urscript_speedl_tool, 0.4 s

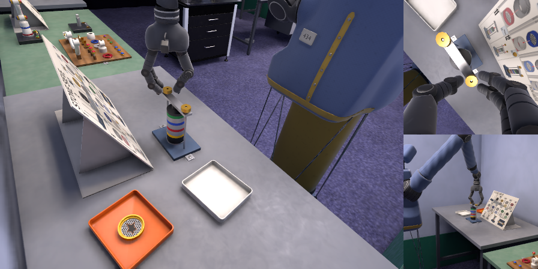R -71 344 615, 0 100 0, -100 0 3, 29, tips 0 -27 177, 15 25 178, -15 25 178. Base. Camera 1347, 5 65 76, 100 -8 0

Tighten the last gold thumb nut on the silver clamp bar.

speedl(in_tool([-0.003, -0.001, 0.003, 0.01, 0.00, -0.59]), a=5)
rq_move(233)
set_thumb([0.000, 0.015, 0.000])
set_index([0.000, -0.013, 0.000])
set_middle([0.000, -0.002, 0.000])
set_base([0.000, 0.000, 0.000])
